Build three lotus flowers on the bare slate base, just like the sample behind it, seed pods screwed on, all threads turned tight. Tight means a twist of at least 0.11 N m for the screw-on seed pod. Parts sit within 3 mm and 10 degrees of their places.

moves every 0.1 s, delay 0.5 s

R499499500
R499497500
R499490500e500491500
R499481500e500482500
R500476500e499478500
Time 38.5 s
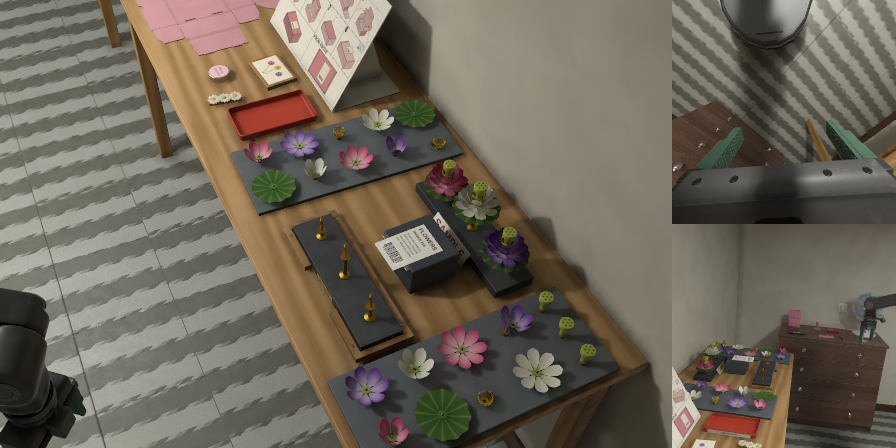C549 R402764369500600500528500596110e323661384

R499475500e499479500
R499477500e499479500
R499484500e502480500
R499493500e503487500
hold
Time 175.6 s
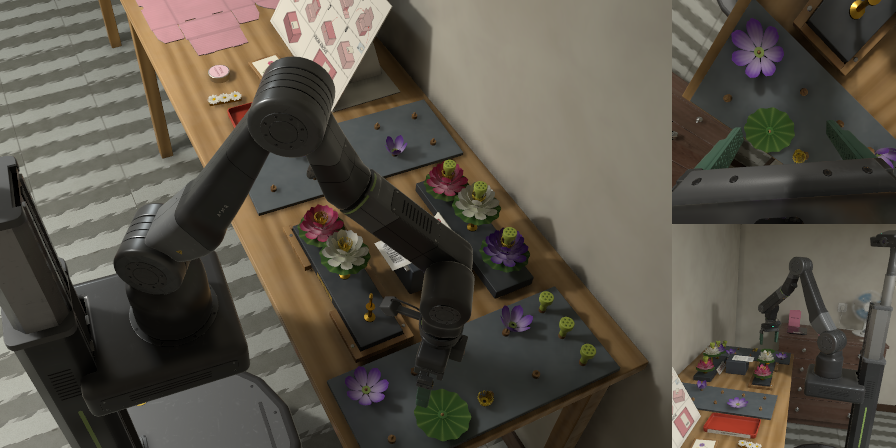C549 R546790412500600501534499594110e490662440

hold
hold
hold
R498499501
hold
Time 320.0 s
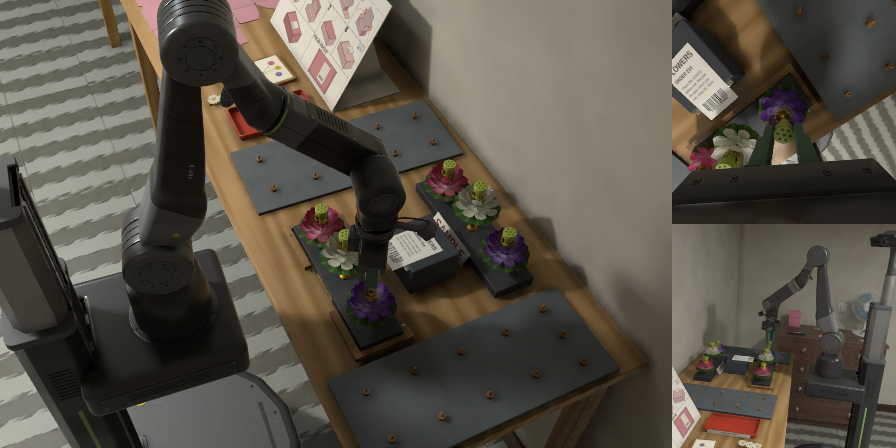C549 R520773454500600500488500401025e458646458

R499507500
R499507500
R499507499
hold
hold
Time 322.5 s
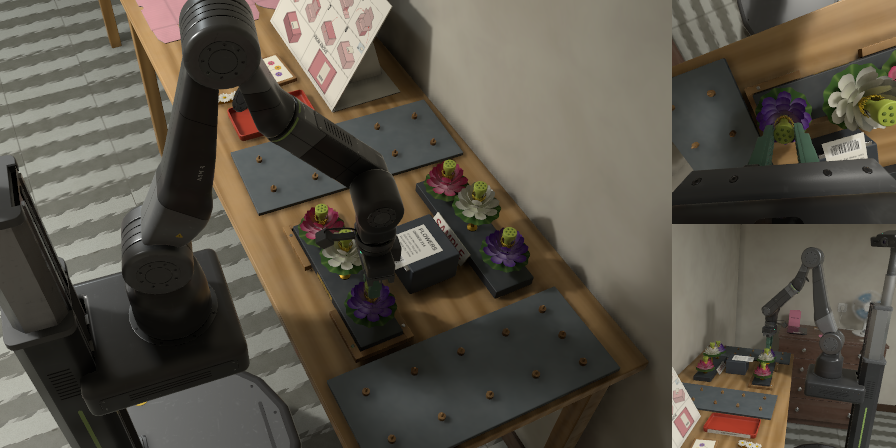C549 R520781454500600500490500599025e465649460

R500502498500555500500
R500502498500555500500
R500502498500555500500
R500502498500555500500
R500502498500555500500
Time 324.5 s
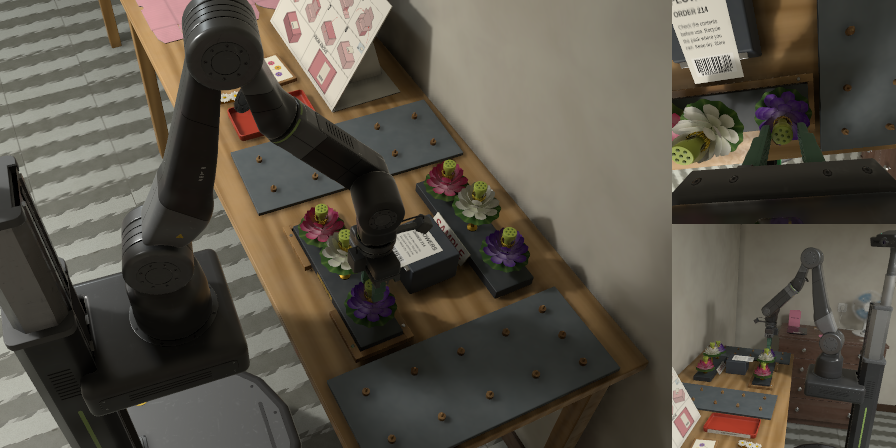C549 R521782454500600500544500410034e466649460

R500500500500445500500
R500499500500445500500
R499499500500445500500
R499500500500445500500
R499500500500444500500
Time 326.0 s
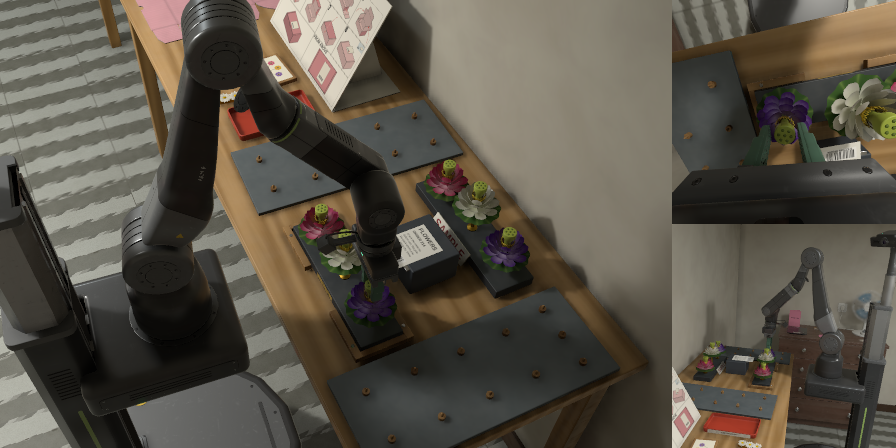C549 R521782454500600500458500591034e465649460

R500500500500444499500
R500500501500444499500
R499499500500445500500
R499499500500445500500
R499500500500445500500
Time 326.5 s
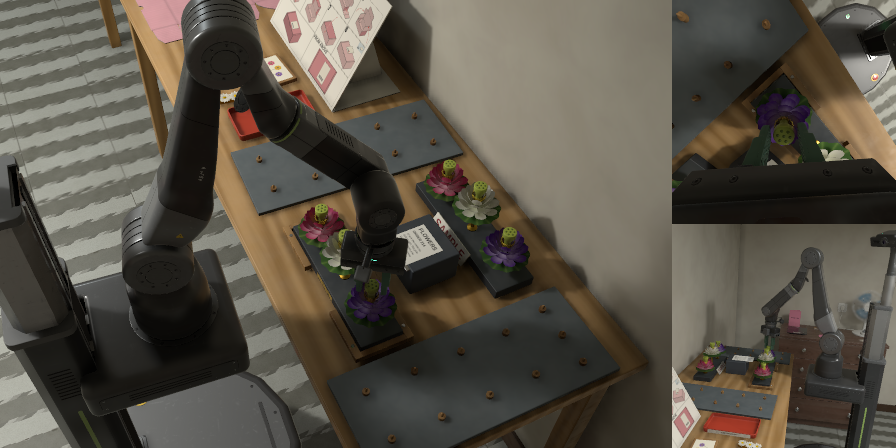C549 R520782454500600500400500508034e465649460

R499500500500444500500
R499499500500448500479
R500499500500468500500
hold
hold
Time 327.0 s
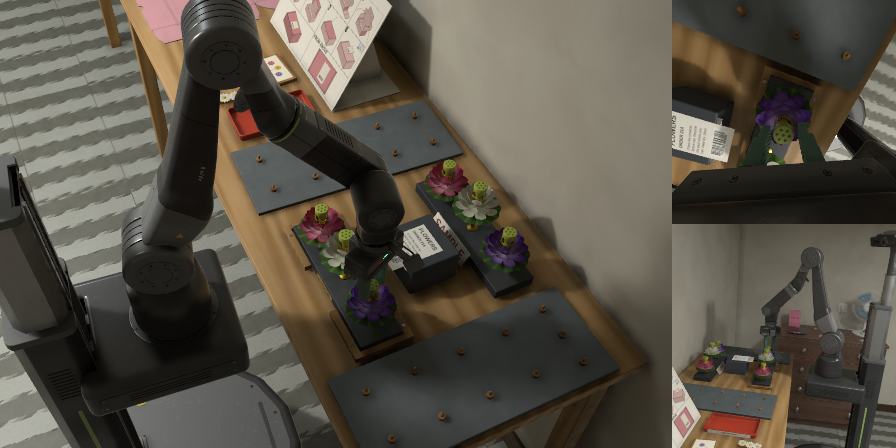C549 R520781454500600500444500417034e465649460

hold
hold
hold
hold
R499500500500523500500
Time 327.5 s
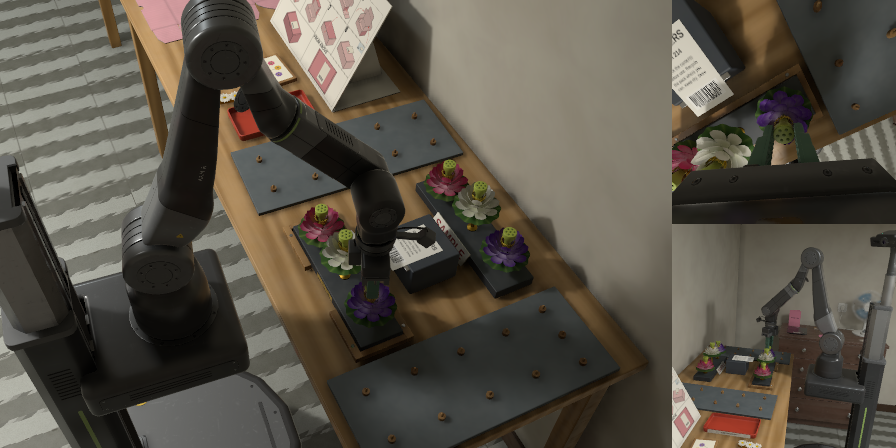C549 R520781454500600500501500400025e465649460

R499500500500547500500
R499500500500555500500
R499500499500555500500
R499500499500555500500
R499500499500555500500
R499500499500555500500
R499500499500556500500
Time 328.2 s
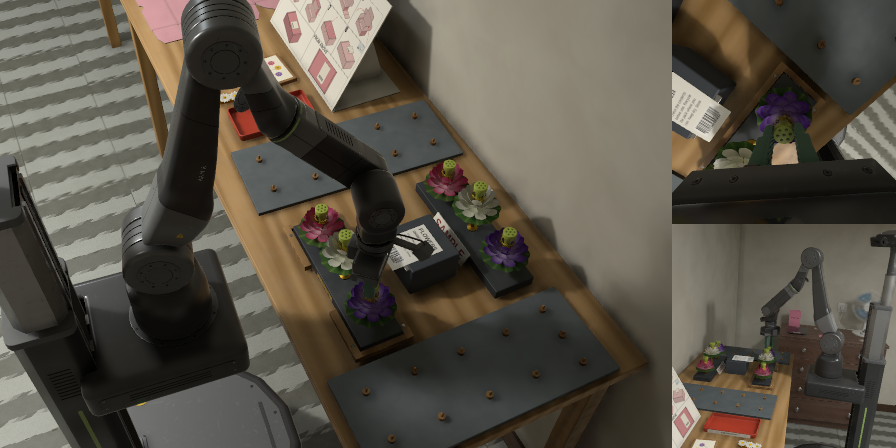C549 R520781454500600500457500410025e465649460

R499500499500556500500
R499500499500555500500
R499500499500555500500
R499500499500555500500
R499500499500556500500
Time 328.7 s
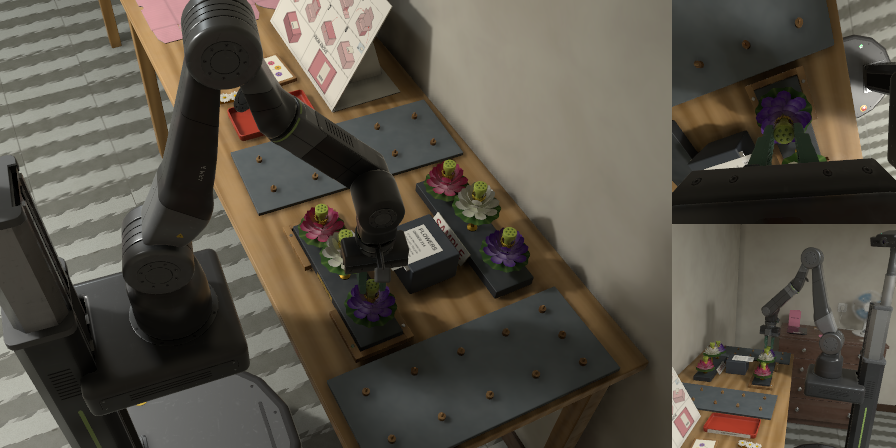C549 R520781454500600500400500492025e465649460

R499500499500556500500
R499500499500555500500
R499500500500555500500
R499500500500555500500
R499500500500556500500
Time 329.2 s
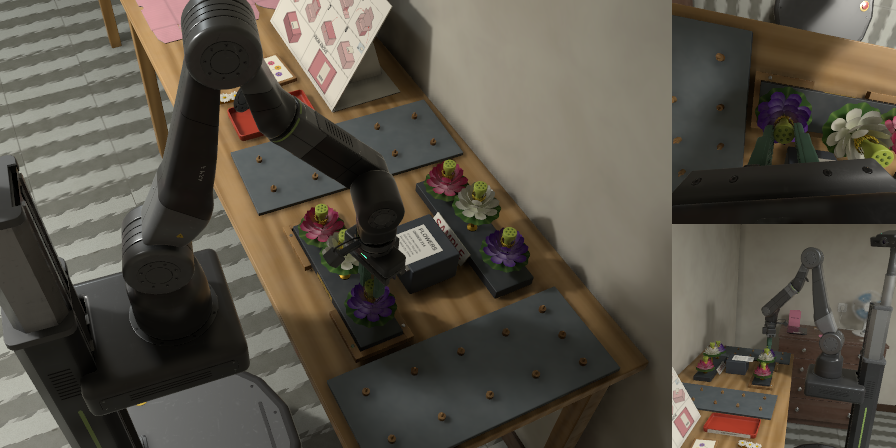C549 R521782454500600500444500583025e465649460

R499500500500556500500
R499500500500555500500
R499500500500555500500
R499500500500555500500
R499500500501556500500
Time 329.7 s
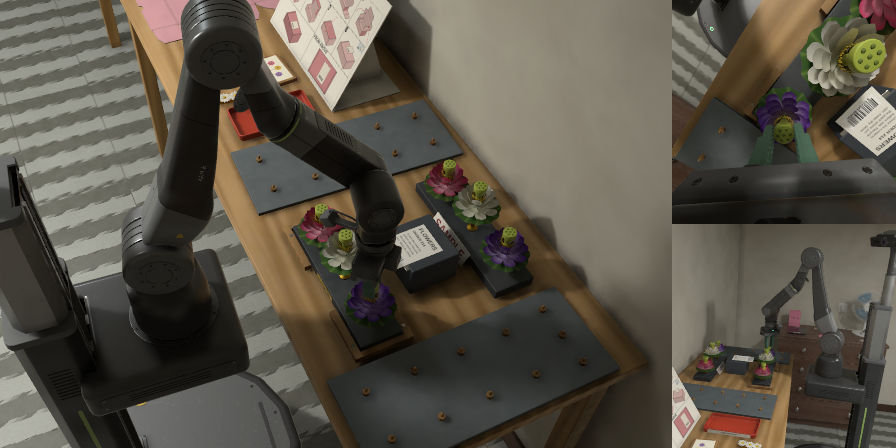C549 R521782454500600500545500589025e465649460

R499500500501556500500
R499500500500555500500
R499500500500555500500
R499500500500556500500
R499500500500552500510
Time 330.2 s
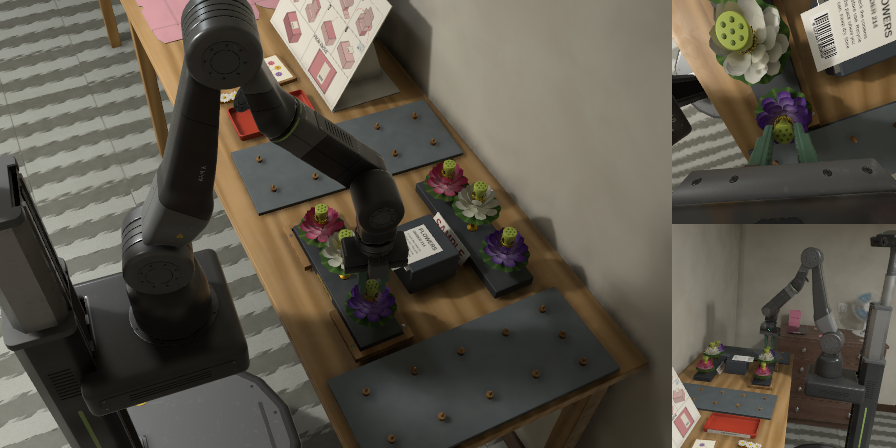C549 R520782454500600500600500505025e465649460

R499500500500532500509
hold
hold
R499500500500496500500
R499500500500477500500
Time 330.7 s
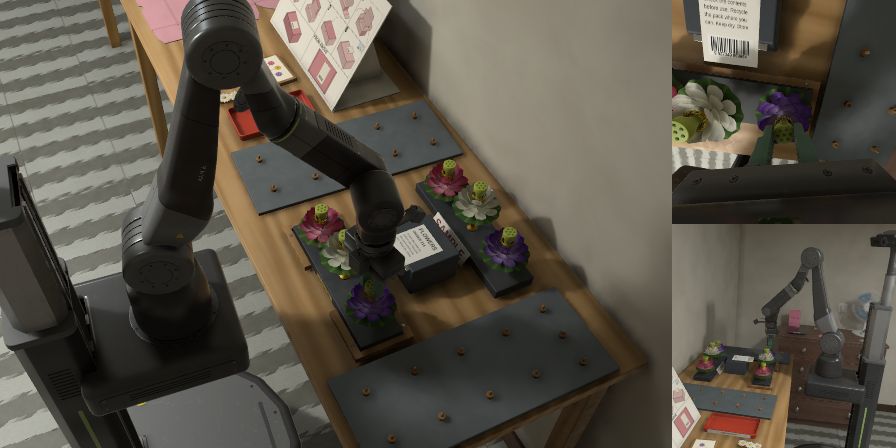C549 R520782454500600500554500416025e465649460

R500500500500456500500
R500499500500446500500
R499499500500445500500
R499499500500445500500
R499500500500444500500
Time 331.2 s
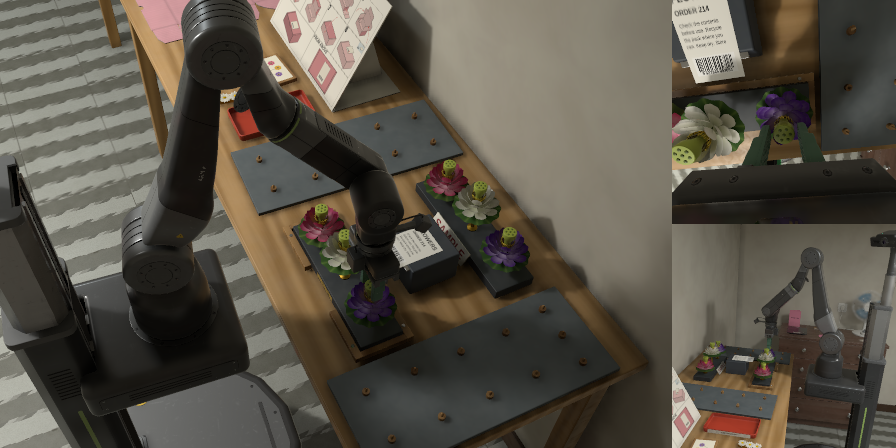C549 R520782454500600500544500410034e465649460

R500500500500444500500
R500500500500445500500
R499499500500445500500
R499499500500444500500
R499500500500444500500
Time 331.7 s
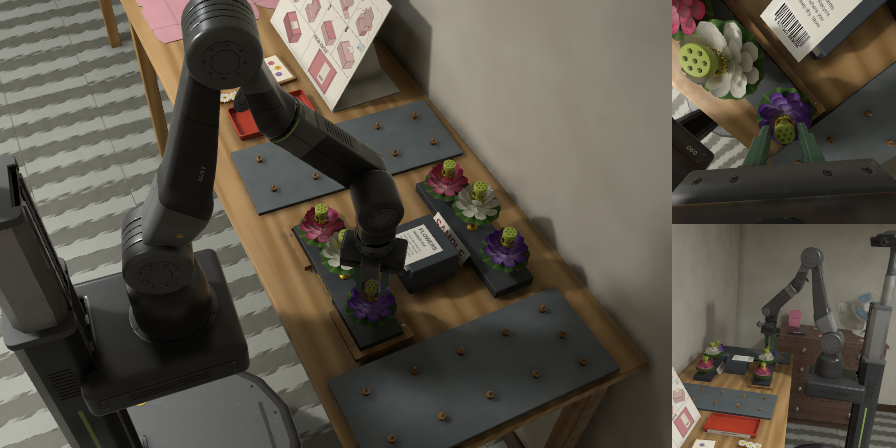C549 R520782454500600500599500490034e465649460

R500500500500445500500
R499500500500445500500
R499499500500445500500
R499499500500445500500
R500500500500444500500
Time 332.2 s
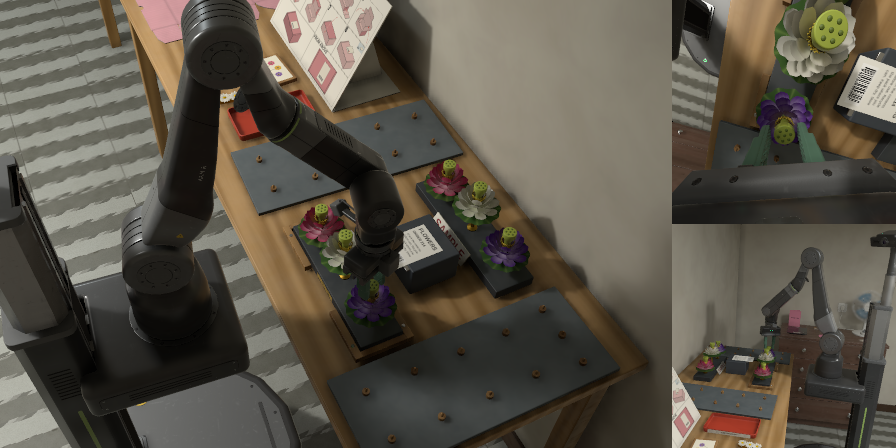C549 R520782454500600500566500575034e465649460

R500500500500444500500
R499499500500445500500
R499499500500445499500
R499500500500445499500
R499500500500445500500
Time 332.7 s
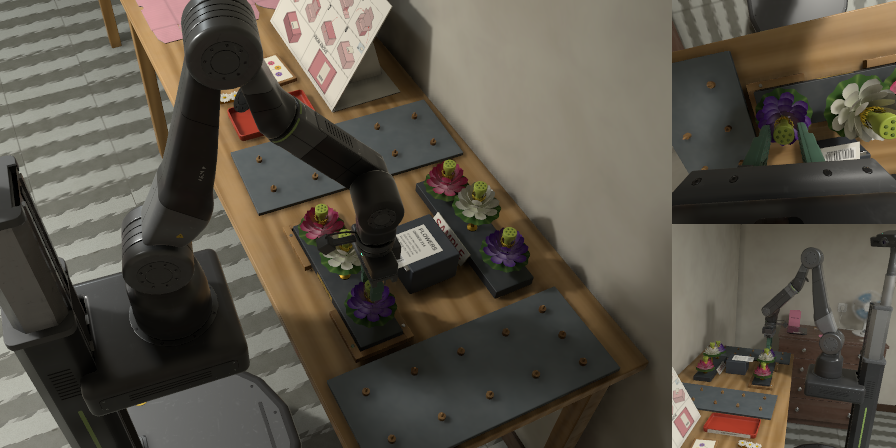C549 R520782454500600500458500591034e465649460

R500500500500444500500
R500499500500444500500
R499499500500445500500
R499500500500445499500
R499500500500445499500
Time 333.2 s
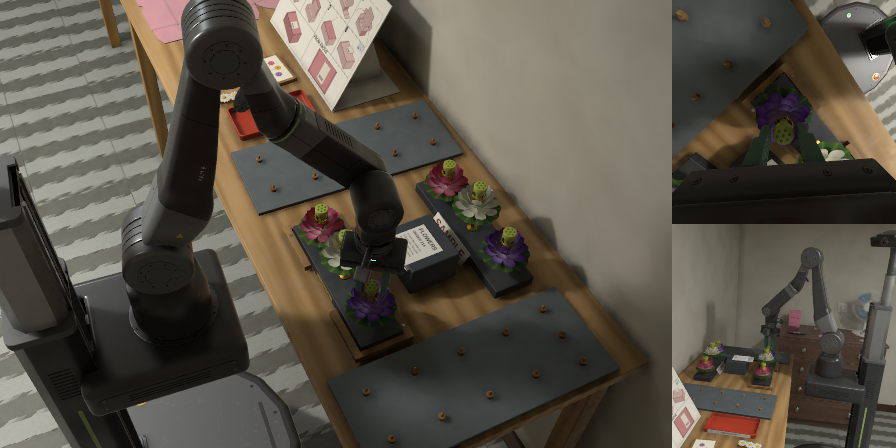C549 R520782454500600500400500508034e465649460

R499499500500444500500
R499499500500448500479
R500500499500468500500
hold
hold
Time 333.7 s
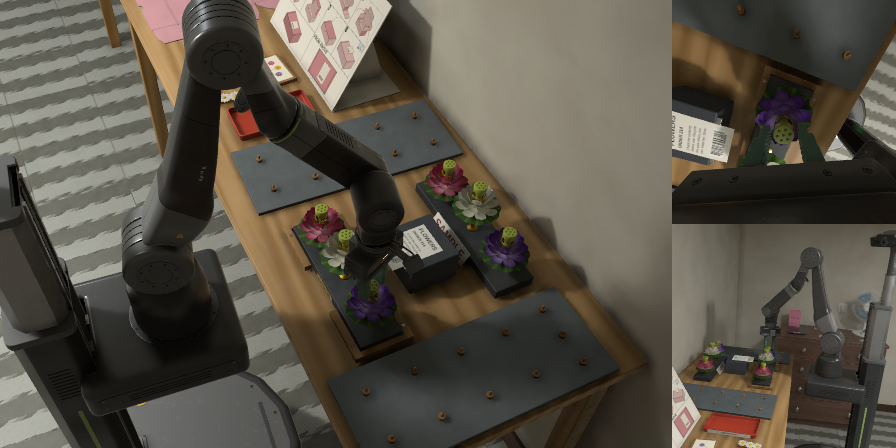C549 R520782454500600500444500417034e465649460

hold
hold
hold
hold
R499499500500523500500
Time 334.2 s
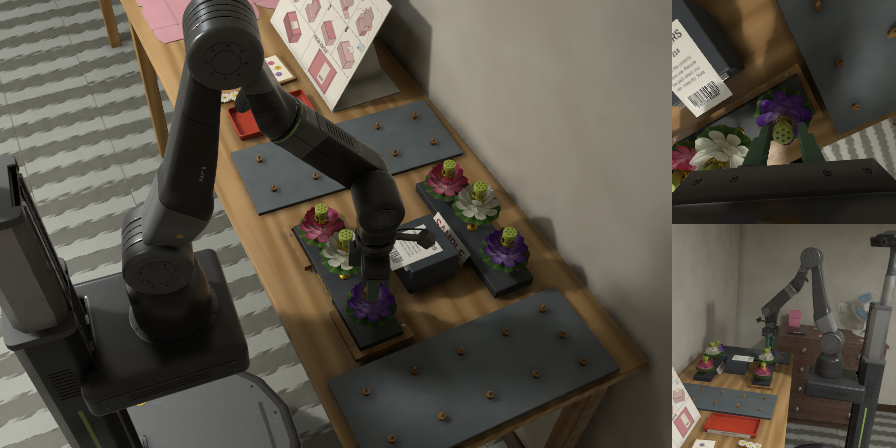C549 R520782454500600500501500400029e466649460

R499500500500547500500
R499500500500555500500
R499500500500555500500
R499500500500555500500
R499500500500555500500
R499500500500555500500
R499500500500556500500
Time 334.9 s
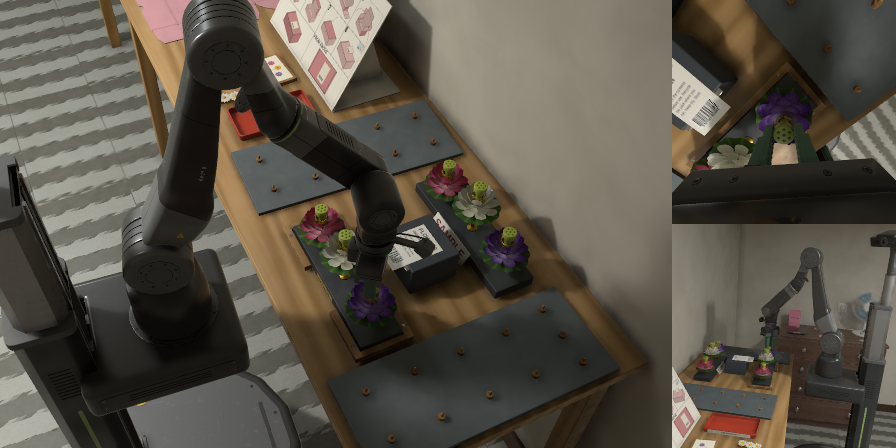C549 R520782454500600500467500406025e466649460

R499500500500556500500
R499500500500555500500
R499500500500555500500
R499500500500556500500
R499500500500556500500
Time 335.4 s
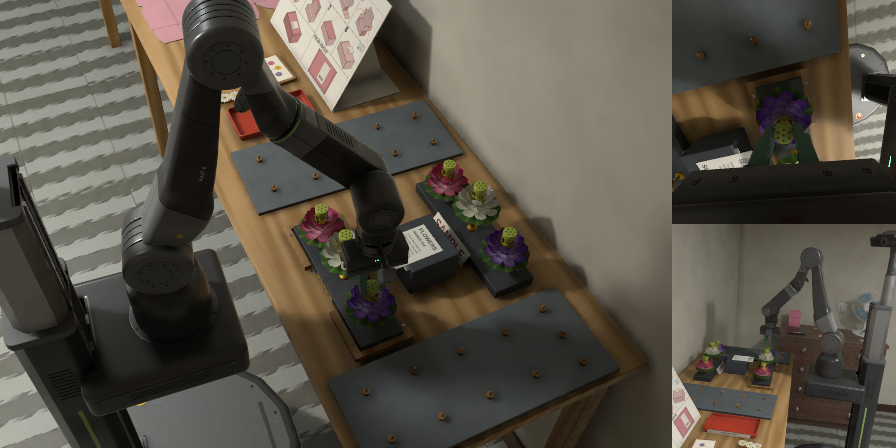C549 R520782454500600500402500482025e466649460

R499500500500555500500
R499500500500555500500
R499500500500556500500
R499500500500556500500
R499500500500555500500
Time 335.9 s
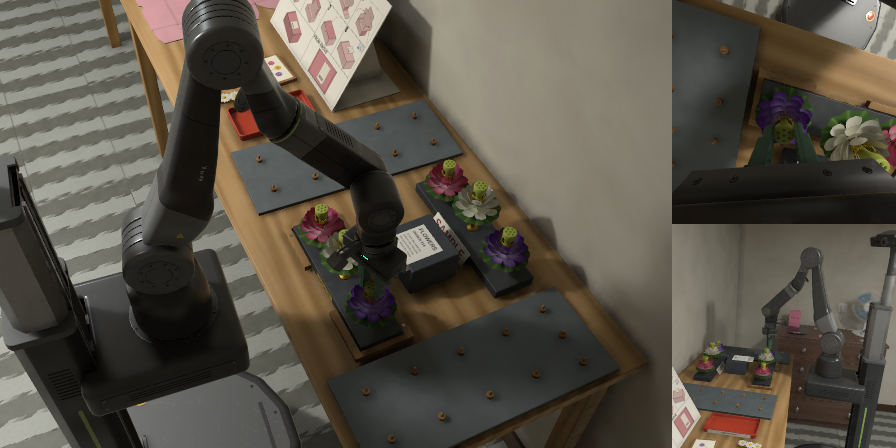C549 R521782454500600500436500577025e465649460

R499500500500555500500
R499500500500555500500
R499500500501556500500
R499500500501556500500
R499500500500555500500
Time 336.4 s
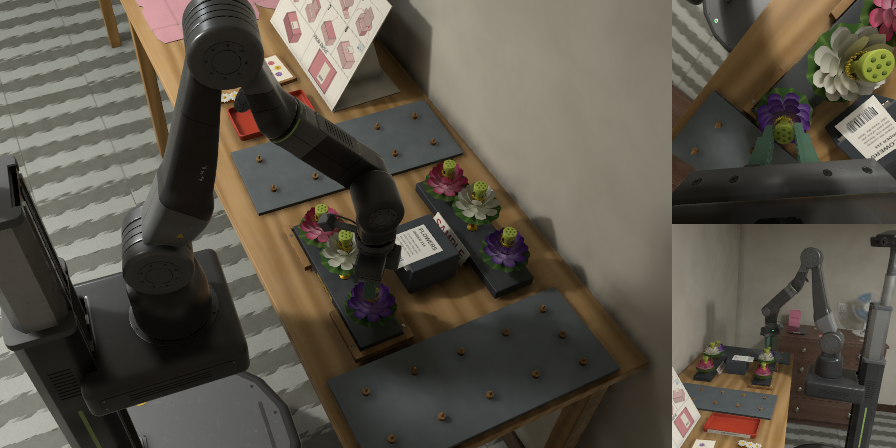C549 R521782454500600500536500593025e466649460

R499500500500555500500
R499500500500556500500
R499500500500556500500
R499500500500555500500
R499500500500551500510
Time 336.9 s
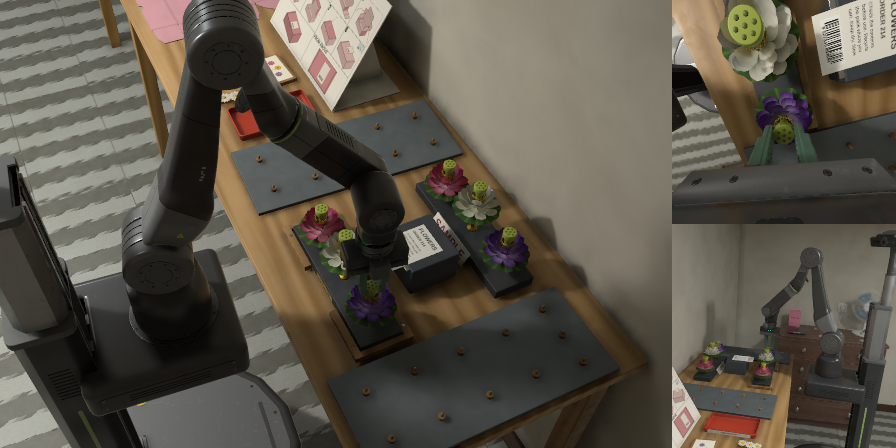C549 R520782454500600500599500515025e466649460

R499500500500532500509
R499500500500511500500
hold
R499500500500496500500
R499499500500477500500
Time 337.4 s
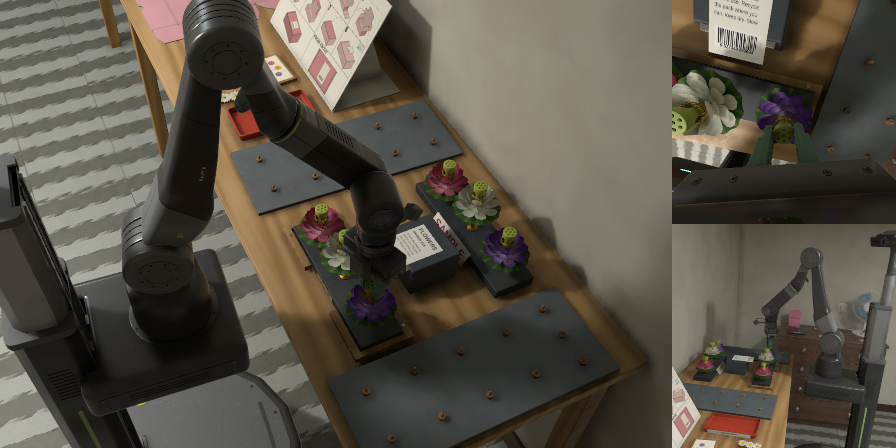C549 R520782454500600500570500428025e466649460

R500499500500456500500
R500499500500446500500
R499500500500444500500
R499500500500445500500
R500500500500445500500
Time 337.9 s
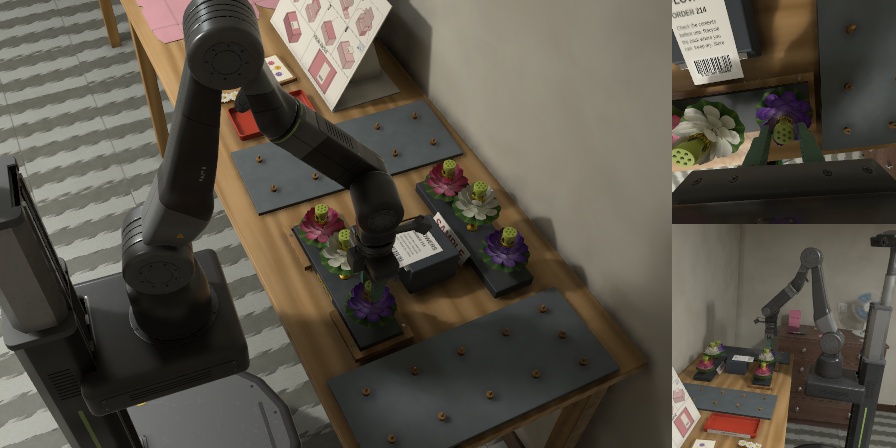C549 R520782454500600500539500408034e466649460

R500499500500444500500
R499499500500444500500
R499500500500445500500
R499500500500445500500
R499500500500445500500
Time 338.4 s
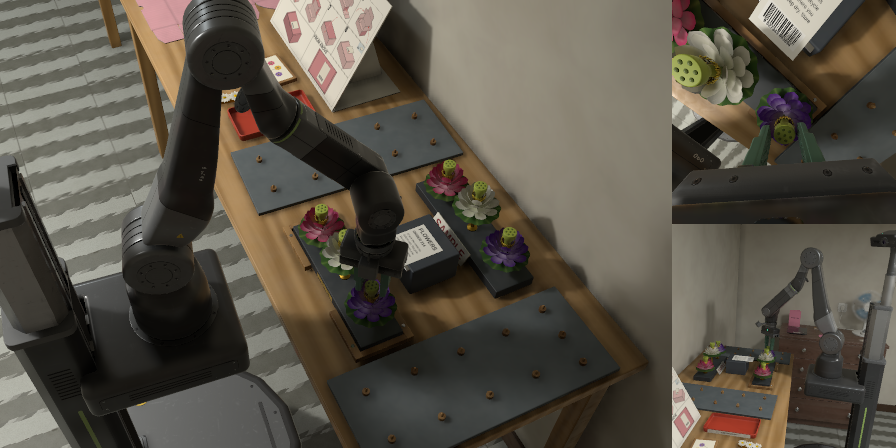C549 R520782454500600500598500479034e466649460

R499499500500445500500
R500499500500444500500
R500500500500444500500
R499500500500445500500
R499499500500445500500
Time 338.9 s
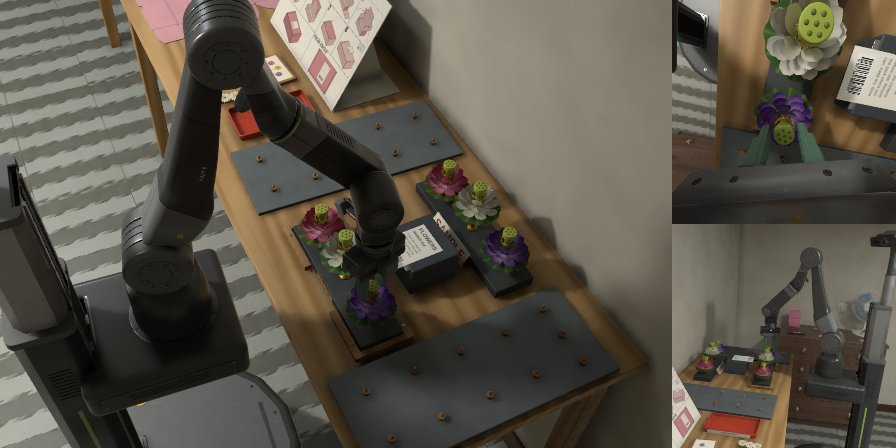C549 R520782454500600500566500575034e466649460

R499499500500445500500
R499500500500445500500
R500500500500444500500
R500500500500444500500
R499499500500445500500
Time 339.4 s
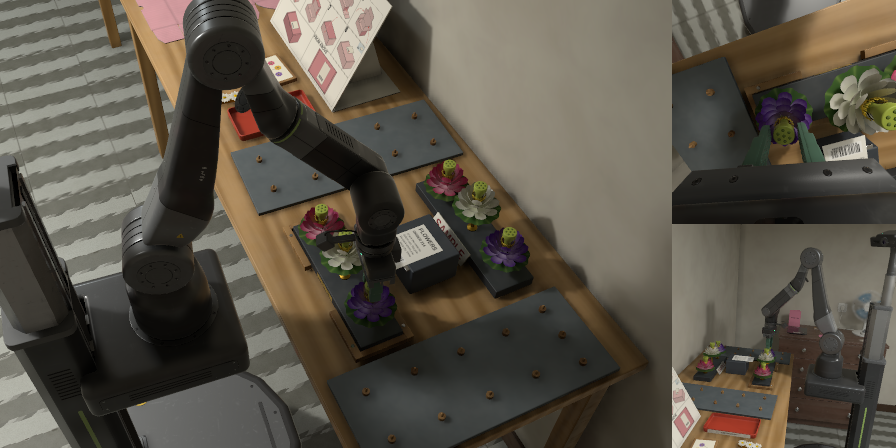C549 R520782454500600500467500595034e466649460

R499499500500445499500
R499500500500445499500
R499500500500444500500
R500500500500444500500
R500499500500445500500
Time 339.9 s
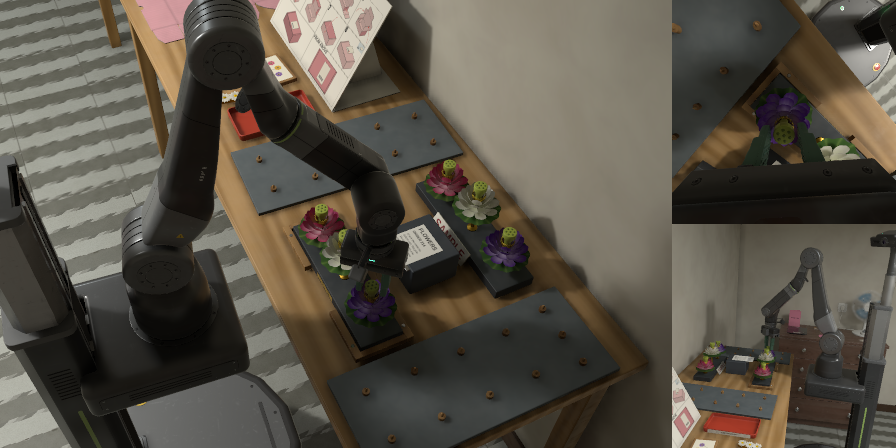C549 R520782454500600500402500518034e466649460

R499499500500445500500
R499500500500448500479
R499500500500468499500
hold
R499499500500499500500
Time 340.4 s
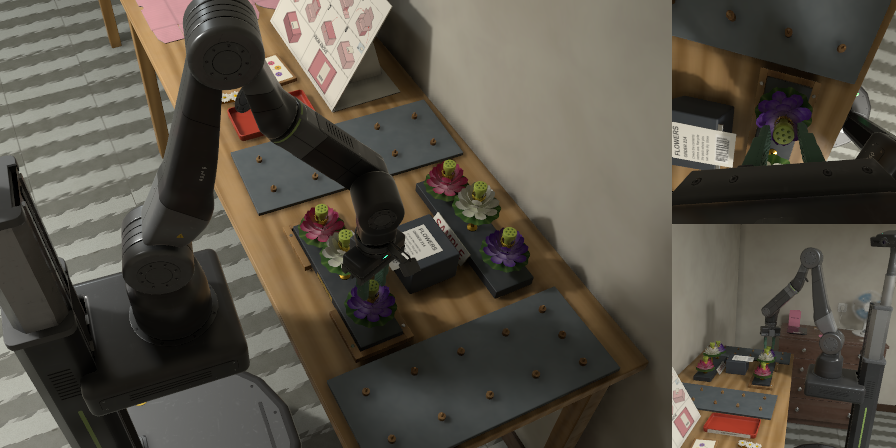C549 R520782454500600500436500423034e466649460

hold
hold
hold
hold
R500499500500507500500
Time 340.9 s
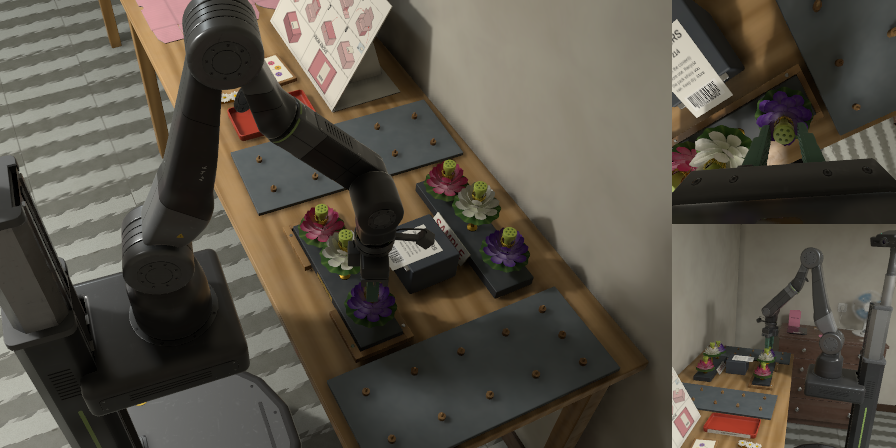C549 R520782454500600500501500400034e466649460

R500498500500516500500
R500498500500533500500
R500498500500549500500
R500498500500556500500
R500498499500557500500
R499498499500557500500
